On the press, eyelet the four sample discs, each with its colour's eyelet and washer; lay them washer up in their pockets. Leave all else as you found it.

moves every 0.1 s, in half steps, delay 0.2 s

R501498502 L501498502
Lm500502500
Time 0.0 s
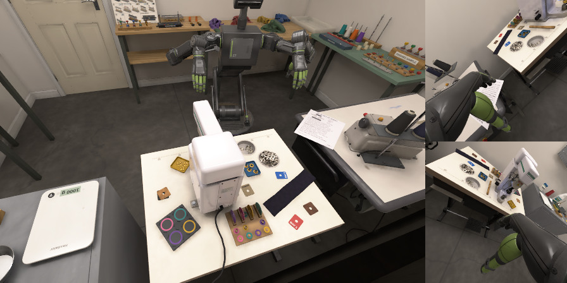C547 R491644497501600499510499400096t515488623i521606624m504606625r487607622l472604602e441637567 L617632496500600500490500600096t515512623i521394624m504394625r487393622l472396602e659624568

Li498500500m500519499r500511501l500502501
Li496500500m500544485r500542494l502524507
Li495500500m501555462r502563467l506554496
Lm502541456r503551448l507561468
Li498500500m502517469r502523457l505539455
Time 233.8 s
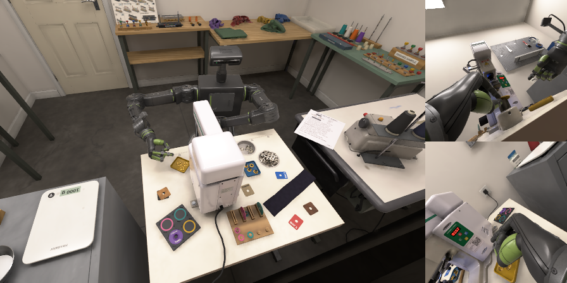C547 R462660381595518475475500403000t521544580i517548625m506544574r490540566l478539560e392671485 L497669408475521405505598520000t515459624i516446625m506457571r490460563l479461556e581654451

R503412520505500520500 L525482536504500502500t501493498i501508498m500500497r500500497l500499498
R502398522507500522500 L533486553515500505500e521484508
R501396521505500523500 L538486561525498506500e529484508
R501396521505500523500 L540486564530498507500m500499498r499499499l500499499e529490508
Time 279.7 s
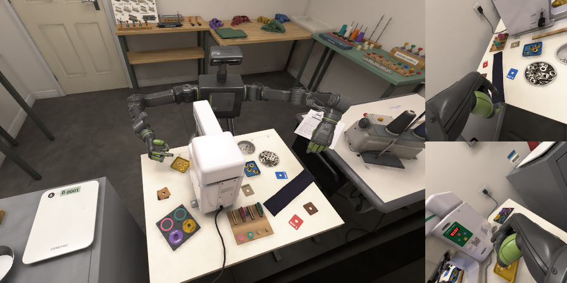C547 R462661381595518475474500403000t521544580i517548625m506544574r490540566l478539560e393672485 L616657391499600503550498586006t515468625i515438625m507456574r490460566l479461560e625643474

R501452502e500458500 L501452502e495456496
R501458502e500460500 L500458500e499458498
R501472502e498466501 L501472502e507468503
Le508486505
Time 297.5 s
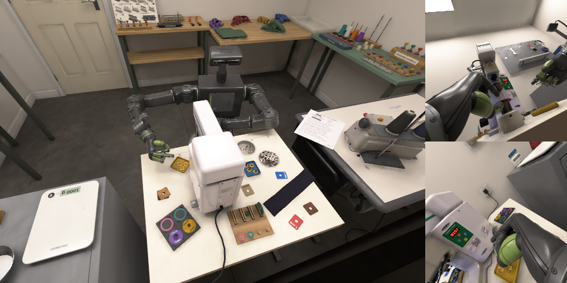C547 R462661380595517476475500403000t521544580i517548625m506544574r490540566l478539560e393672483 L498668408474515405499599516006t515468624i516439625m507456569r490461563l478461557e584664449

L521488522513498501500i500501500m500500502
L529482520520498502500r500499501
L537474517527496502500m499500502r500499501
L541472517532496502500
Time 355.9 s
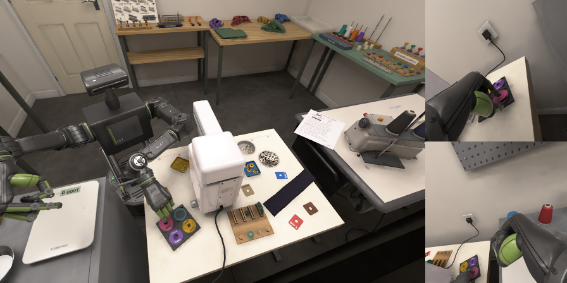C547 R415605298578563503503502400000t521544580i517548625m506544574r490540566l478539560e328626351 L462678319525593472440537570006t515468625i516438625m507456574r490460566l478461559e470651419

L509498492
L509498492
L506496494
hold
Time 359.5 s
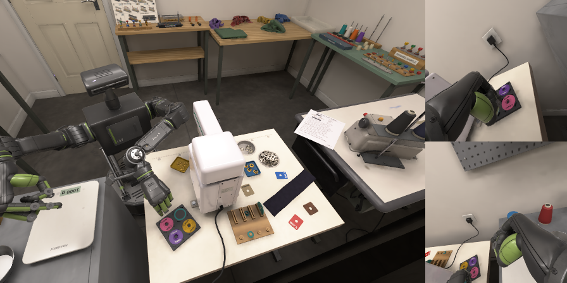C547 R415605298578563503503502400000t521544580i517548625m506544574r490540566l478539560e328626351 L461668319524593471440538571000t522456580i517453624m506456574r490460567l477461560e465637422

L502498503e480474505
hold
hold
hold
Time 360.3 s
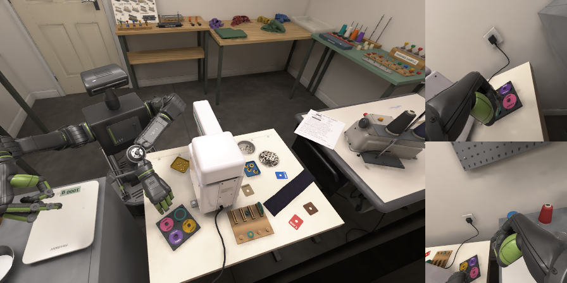C547 R415605298578563503503502400000t521544580i517548625m506544574r490540566l478539560e328626351 L461667321523593471439537570000t521456580i517453624m506456574r490460567l477461560e461629425

L490440586491498520500e537462578
L490438589491498520500e535464582
L490438586489498521500e534474580
L491438588490498522500e535480582
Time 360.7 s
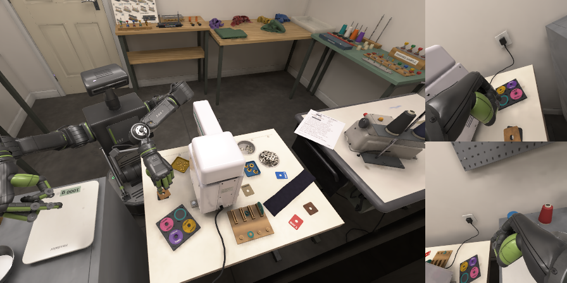C547 R415605298578563503503502400000t521544580i517548625m506544574r490540566l478539560e328626351 L459656337511593464433534566000t521456580i517453624m506456574r490460567l477461560e469621439

L490440589490498522500e530486583
L488438587489498521500
L490438589489498521500
L491438588490498522500
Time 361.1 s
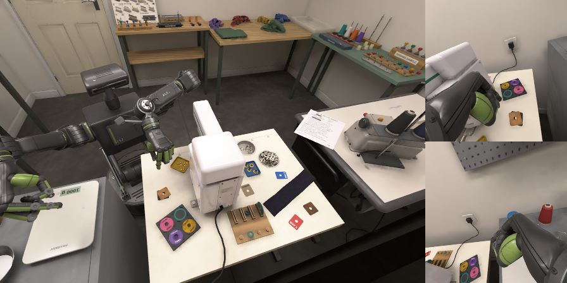C547 R415605298578563503503502400000t521544580i517548625m506544574r490540566l478539560e328626351 L455642356497590456428529563000t521456580i517453624m506456574r490460567l477461560e476616457

L491440588492498521500
L490440586491498520500e512504573
L490438586489498521500e509506572
L490440586489498521500e509510567
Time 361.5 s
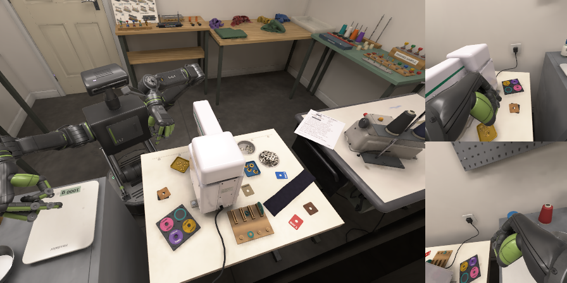C547 R415605298578563503503502400000t521544580i517548625m506544574r490540566l478539560e328626351 L453629374484584449423522559000t521456580i517453624m506456574r490460567l477461560e481617474

L491444581491498520500e513516551
L491448572492500517500e514520534
L493460554494500513500e509516522
L496474535496500509500e507510512
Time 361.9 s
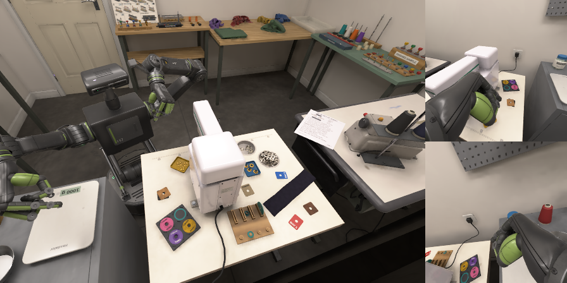C547 R415605298578563503503502400000t521544580i517548625m506544574r490540566l478539560e328626351 L450617392473577442419515557000t521456580i517453624m506456574r490460567l477461560e483619488

L496488517e506506501
L499496506
hold
hold
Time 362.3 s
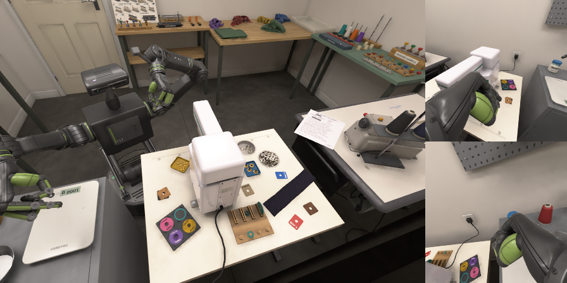C547 R415605298578563503503502400000t521544580i517548625m506544574r490540566l478539560e328626351 L448612399469573440418512556000t521456580i517453624m506456574r490460567l477461560e484622491

hold
hold
hold
L501500497
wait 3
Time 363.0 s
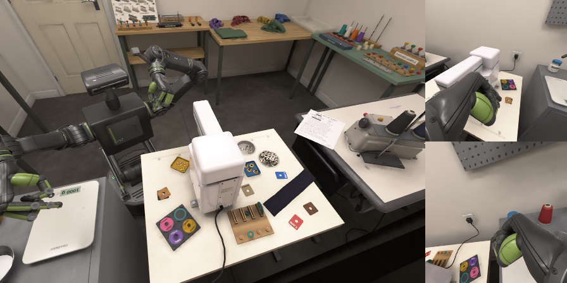C547 R415605298578563503503502400000t521544580i517548625m506544574r490540566l478539560e328626351 L449612398469574440418512557000t521456580i517453624m506456574r490460567l477461560e484622491

L499498503
R500490500e500492500 L499490503e500490500
R500476500e500476500 L501476502e500476500
R501460502e500462500 L500460500e500462500
R501450502e504454502 L500450500e499454498
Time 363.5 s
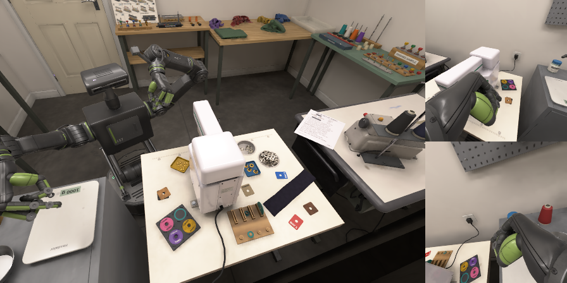C547 R415603298578563503503502400000t521544580i517548625m506544574r490540566l478539560e328626351 L448611399469574440418512557000t521456580i517453624m506456574r490460567l477461560e484621491

R500444500e508452502 L500446500e496452498
R500448500e506454501 L501448502e497454499
R501458502e500458500 L501458502e500458500
R500460500e497460499 L498460501e500460500
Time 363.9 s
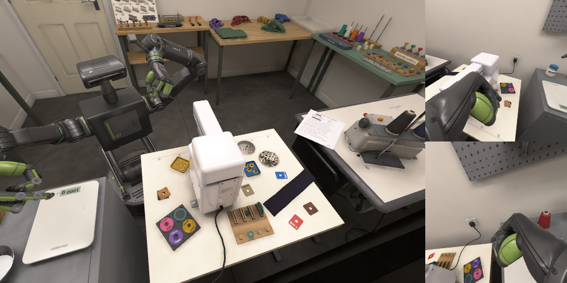C547 R415592298578563503503502400000t521544580i517548625m506544574r490540566l478539560e329616352 L449600398469574440418512557000t521456580i517453624m506456574r490460567l477461560e484612490

R498456501e498460501 L500458500e500460500
R498458501e500460500 L500458500e500460500
R501464502e496462498 L500464500e503462501
R501476502e490470495 L499476503e505468504
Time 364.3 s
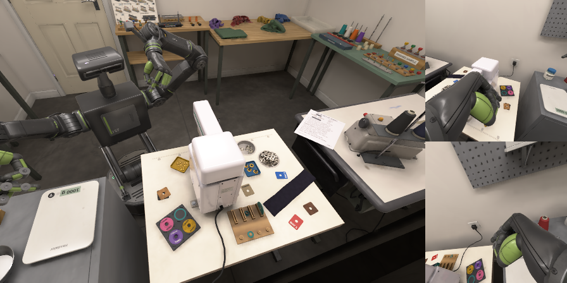C547 R415583298578563503503502400000t521544580i517548625m506544574r490540566l478539560e329607352 L449591398469574440418512557000t521456580i517453624m506456574r490460567l477461560e484603490

hold
R500498500
hold
L500496500
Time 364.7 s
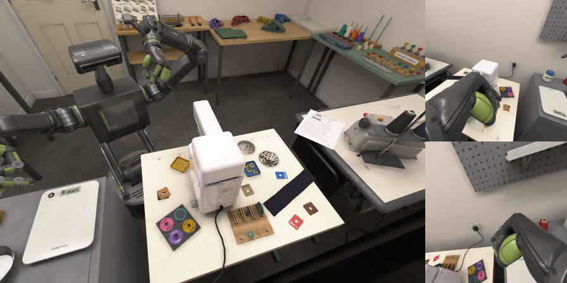C547 R415580298578563503503502400000t521544580i517548625m506544574r490540566l478539560e327601351 L449587399469574440418512557000t521456580i517453624m506456574r490460567l477461560e485596491

hold
B500501499
B499504496
B498510489
B496518482
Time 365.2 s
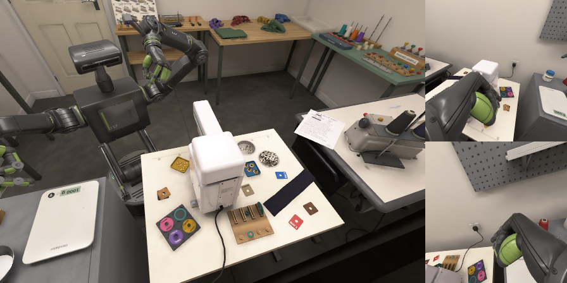C547 R415580298578563503503502400000t521544580i517548625m506544574r490540566l478539560e328601351 L449587398469574440418512557000t521456580i517453624m506456574r490460567l477461560e485596491

B495525475
B494531469
B494537462
B493542456
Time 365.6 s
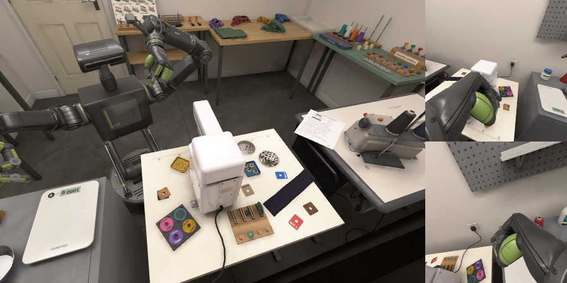C547 R411580301578563500498502400000t521544580i517548625m506544574r490540566l478539560e328601359 L450587400466574442421512561000t521456580i517453624m506456574r490460567l477461560e491597491

B492547451
B491552447
B491557442
B491561437
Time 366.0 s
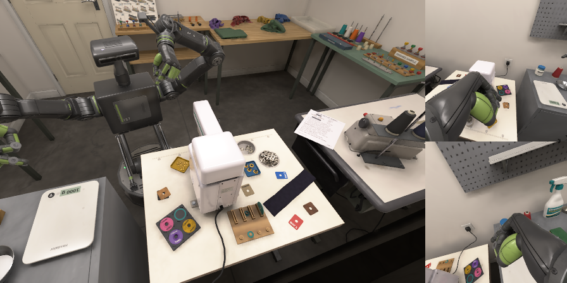C547 R404580311577563489485502401000t521544580i517548625m506544574r490540566l478539560e328601379 L455587404459574446430512570000t521456580i517453624m506456574r490460567l477461560e507597488

B490565434
B490567432
B490569429
B490570427
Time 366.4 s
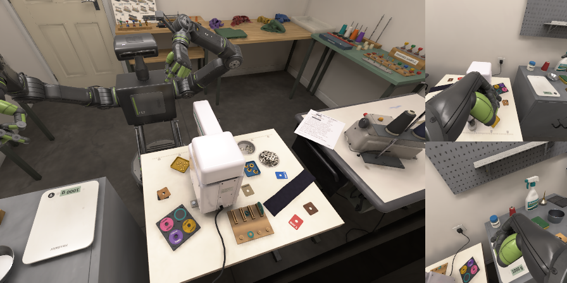C547 R396579327574563475467502406000t521544580i517548625m506544574r490540566l478539560e334601407 L464587408449574455444512582000t521456580i517453624m506456574r490460567l477461560e531597481

B490571427
B490572426
B490571427
B490570428
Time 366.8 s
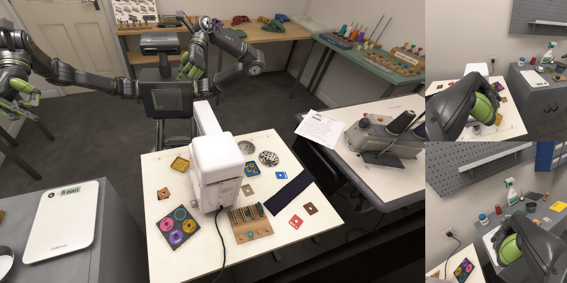C547 R390579346567563460447502415000t521544580i517548625m506544574r490540566l478539560e347601438 L474587411441574467464512592000t521456580i517453624m506456574r490460567l477461560e555596468

B490568430
B490567432
B490564435
B490560439
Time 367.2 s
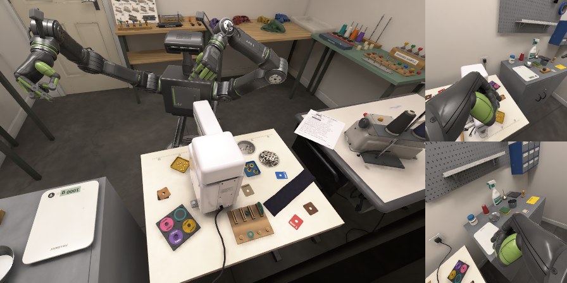C547 R389579366556563446430502429000t521544580i517548625m506544574r490540566l478539560e367601466 L485587411435574481485512598000t521456580i517453624m506456574r490460567l477461560e576596449

B491555443
B492550448
B493546452
B493540458
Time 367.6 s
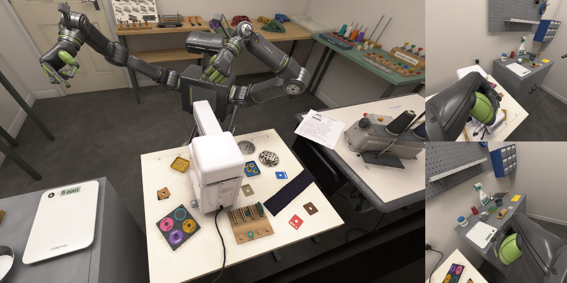C547 R392579384545563437418502443000t521544580i517548625m506544574r490540566l478539560e389601486 L495587410432573493503512599000t521456580i517453624m506456574r490460567l477461560e591596430

B494534465
B494528471
B495522477
B497516484
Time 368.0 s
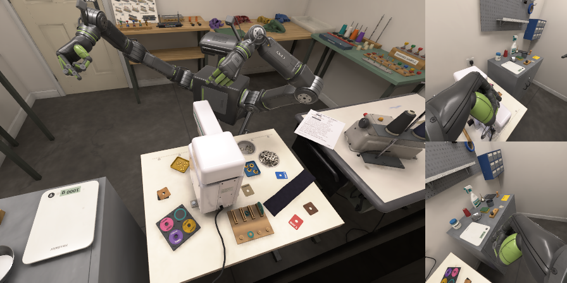C547 R395579395536563431411502455000t521544580i517548625m506544574r490540566l478539560e405601497 L500587408432573502516512598000t521456580i517453624m506456574r490460567l477461560e599596415

B499509491
hold
hold
hold
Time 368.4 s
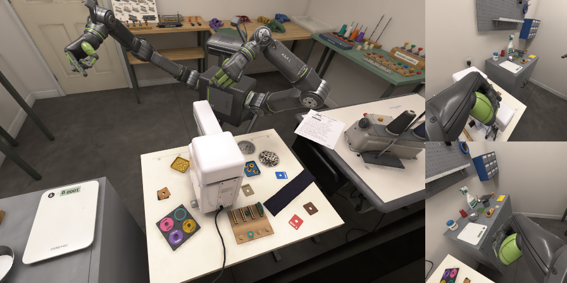C547 R397579399533563429409502459000t521544580i517548625m506544574r490540566l478539560e413601500 L503587407432573506521512597000t521456580i517453624m506456574r490460567l477461560e601596409

hold
hold
L514512489501502502500
L525526475501504502500
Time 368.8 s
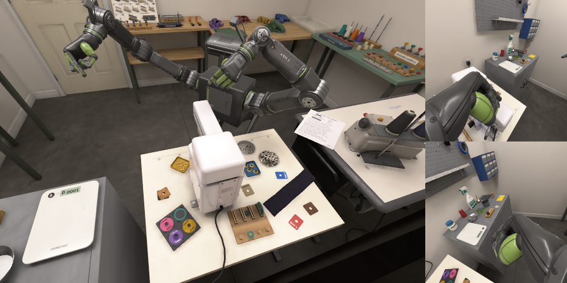C547 R396579400533563429409502459000t521544580i517548625m506544574r490540566l478539560e412601500 L502587407433574506521512597000t521456580i517453624m506456574r490460567l477461560e601596409

L538542460499506503500
L548554449500508504500
L554560443500508504500
L556562442502510503500
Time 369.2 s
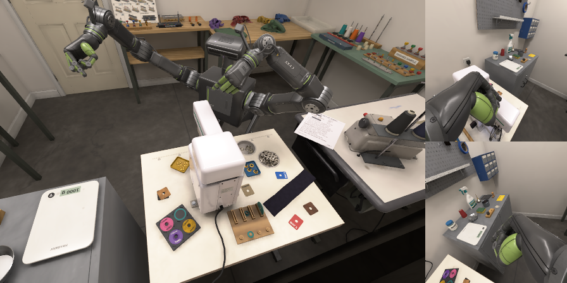C547 R396579400533563429409502459000t521544580i517548625m506544574r490540566l478539560e412601500 L507592402432573507524512596000t521456580i517453624m506456574r490460567l477461560e607604406

L555564440501510502500
L552566439500508500500
L546566438498508497500
L541566437499510494500
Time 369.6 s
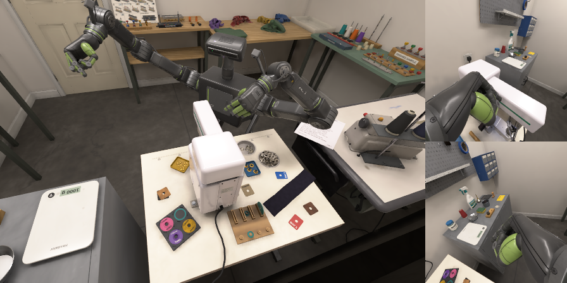C547 R397579399533563430409502459000t521544580i517548625m506544574r490540566l478539560e412601500 L519606389430571513530512595000t521456580i517453624m506456574r490460567l477461560e620623405

L538566436497508492500
L535566436498508489500
L531568433496508486500
L526568432495508484500
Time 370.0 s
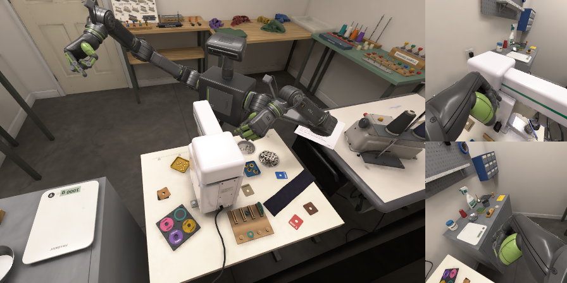C547 R397579399533563430409502459000t521544580i517548625m506544574r490540566l478539560e412601500 L529621375434573516536512592000t521456580i517453624m506456574r490460567l477461560e628636408

L523570431493508481500
L520570431493506478500e494496494
L516570431492506476500
L512568432491508475500
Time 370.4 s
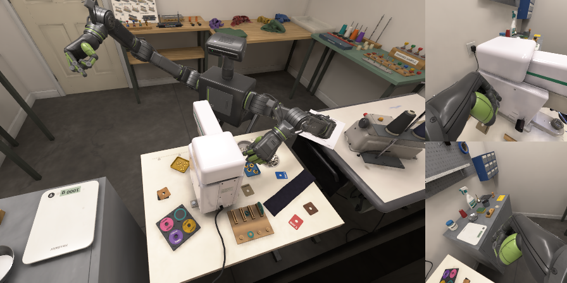C547 R397579399533563430409502459000t521544580i517548625m506544574r490540566l478539560e412601500 L536637360444581518543510590000t521456580i517453624m506456574r490460567l477461560e629640408

L509572431492508472500
L506570430489506471500
L506568435490506473500
L506562442491504475500
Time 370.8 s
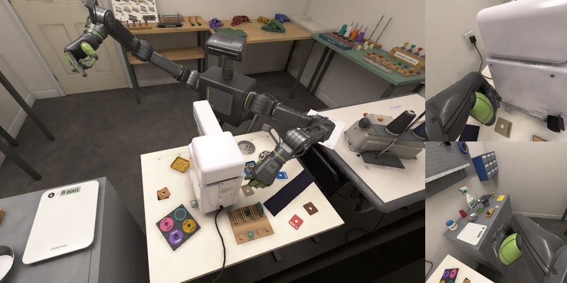C547 R397579399533563430409502459000t521544580i517548625m506544574r490540566l478539560e412601500 L540654344462591516550505586000t521456580i517453624m506456574r490460567l477461560e624638404

L504544457493504481500
L502526473495502489500
L501512487497500495500
hold
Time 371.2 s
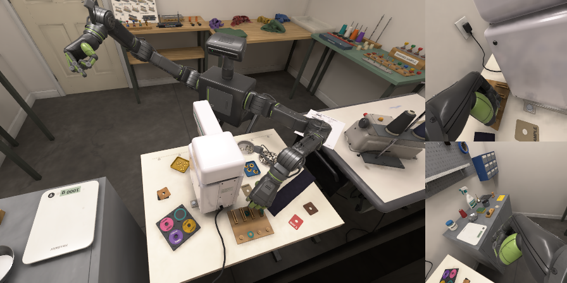C547 R397579399533563430409502459000t521544580i517548625m506544574r490540566l478539560e412601500 L542667331480597512554500584000t521456580i517453624m506456574r490460567l477461560e617637398

hold
hold
hold
L499496503
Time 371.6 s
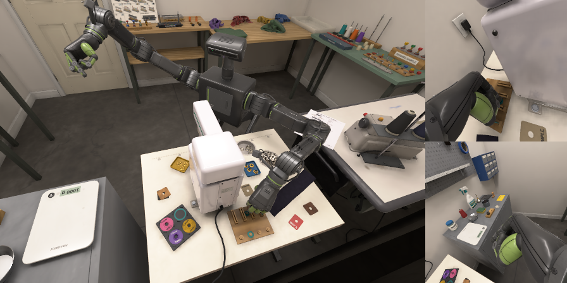C547 R397579399533563430409502459000t521544580i517548625m506544574r490540566l478539560e412601500 L542669329482598511554500584000t521456580i517453624m506456574r490460567l477461560e616637397

L499494506
hold
hold
hold
L499514498
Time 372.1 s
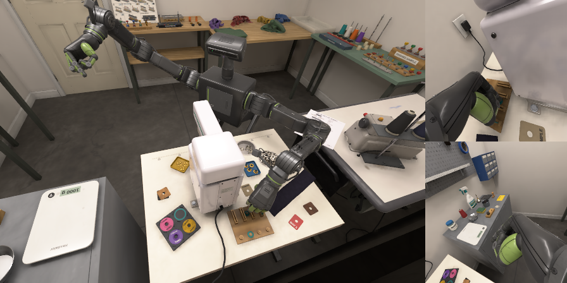C547 R397579399533563430409502459000t521544580i517548625m506544574r490540566l478539560e412601500 L542669330482598511554500584000t521456580i517453624m506456574r490460567l477461560e617637397

L496532498
L497542499
L498538501
L500528500
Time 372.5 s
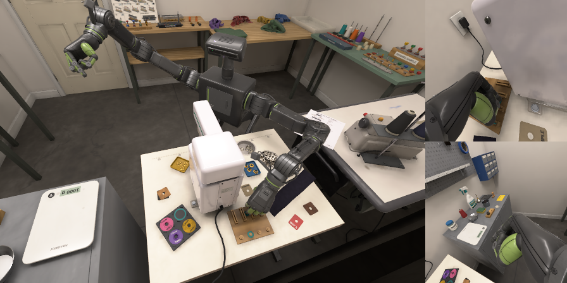C547 R397579399533563430409502459000t521544580i517548625m506544574r490540566l478539560e412601500 L541674329482598511554500584000t521456580i517453624m506456574r490460567l477461560e617638397

L501518502
L501508502
Le501496502
L499498503
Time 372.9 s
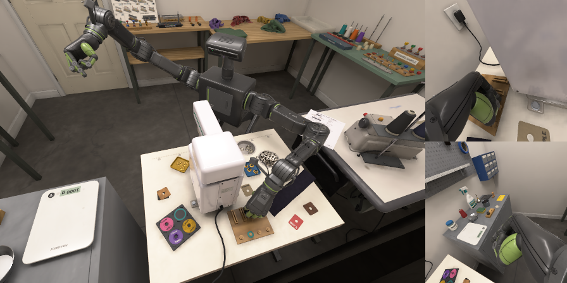C547 R397579399533563430409502459000t521544580i517548625m506544574r490540566l478539560e412601500 L541680329482598511554500584000t521456580i517453624m506456574r490460567l477461560e617640397

hold
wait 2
L501498502
L501500502
L500500504
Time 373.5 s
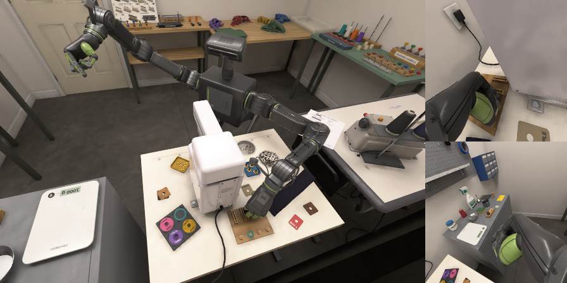C547 R397579399533563430409502459000t521544580i517548625m506544574r490540566l478539560e412601500 L541680329482598511554500584000t521456580i517453624m506456574r490460567l477461560e617639397

L500500504
L499500503
L501500502
L501500502
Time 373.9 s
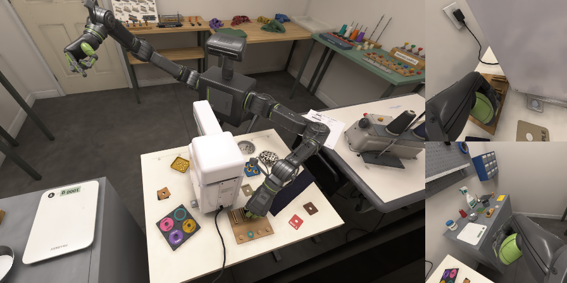C547 R397579399533563430409502459000t521544580i517548625m506544574r490540566l478539560e412601500 L542681329482598511554500584000t521456580i517453624m506456574r490460567l477461560e617639397

hold
L499502503
hold
Li500497501
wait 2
L500498504502500499500i499497501
L499496506
Li499497501
L498498501
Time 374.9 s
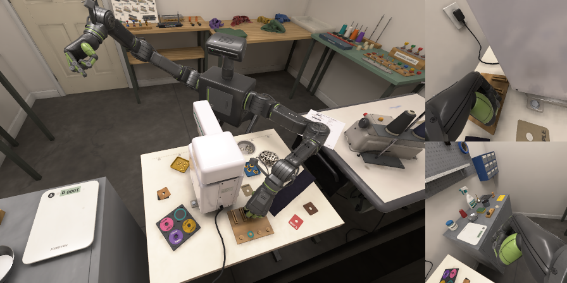C547 R397579399533563430409502459000t521544580i517548625m506544574r490540566l478539560e412601500 L542681330482598511554500584000t521456580i517452624m506456574r490460567l477461560e617639397

L501498494
L504498488i500499500
L503498486
L503498486
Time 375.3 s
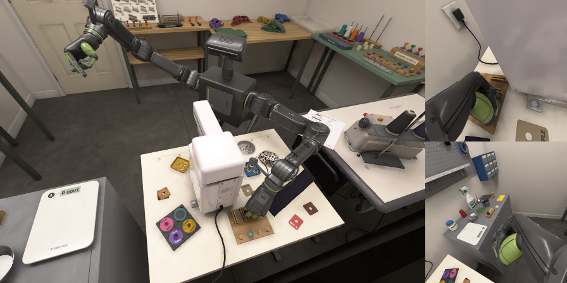C547 R397579399533563430409502459000t521544580i517548625m506544574r490540566l478539560e412601500 L542681329483598512554500584000t521456580i517451625m506456574r490460567l477461560e617639397

L503498486i499496501
L505498485
L503498486i499496502
L503498486i500501500
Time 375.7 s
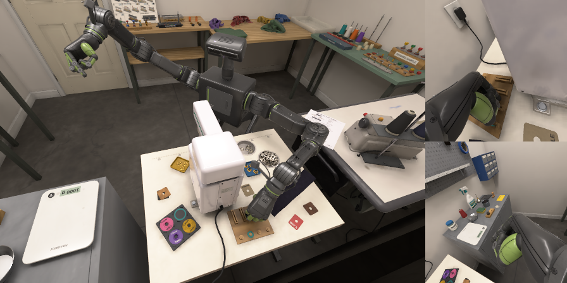C547 R397579399533563430409502459000t521544580i517548625m506544574r490540566l478539560e412601500 L543681326483598512554500584000t521456580i517451625m506456574r490460567l477461560e616639396

L505498485i500502499
L505498485i500503499
L503498486
L503498486
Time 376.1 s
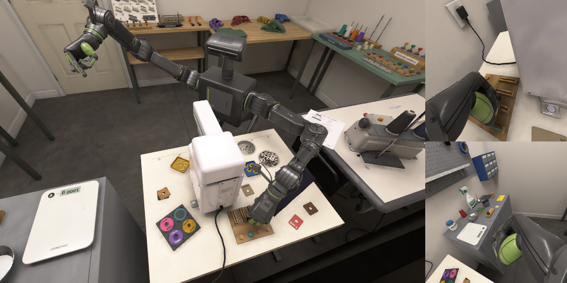C547 R397579399533563430409502459000t521544580i517548625m506544574r490540566l478539560e412601500 L544681323483598512554499584000t521456580i517452624m506456574r490460567l477461560e614639395

L503496486
L504496488
L504496488
L503494489
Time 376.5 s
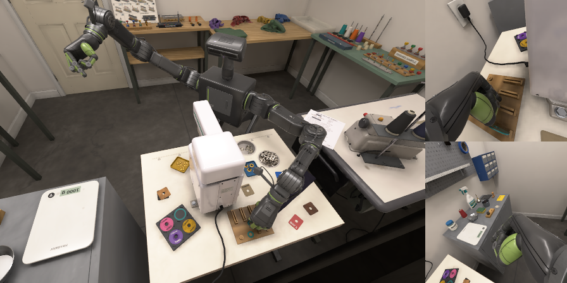C547 R397579399533563430409502459000t521544580i517548625m506544574r490540566l478539560e412601500 L544681319482598512554500584000t521456580i517453624m506456574r490460567l477461560e612639393

L503482493
L505466497
L514450492
L522442486
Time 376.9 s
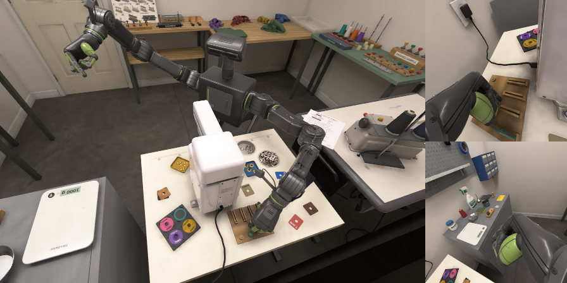C547 R397579399533563430409502459000t521544580i517548625m506544574r490540566l478539560e412601500 L545680316483598512554499584000t521456580i517453624m506456574r490460567l477461560e610639392

L522450486
L517464489
L510480496
hold
